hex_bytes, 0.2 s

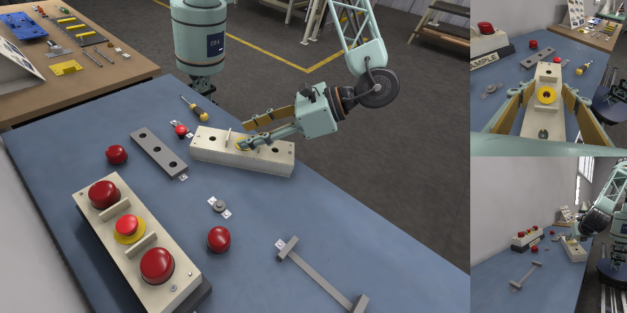R 76 465 522, -78 60 16, 20 1 98, 74. Base. Camera 569, 6 74 68, 100 -8 0

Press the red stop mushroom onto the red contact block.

90880E79F6E268B8F693D800800800
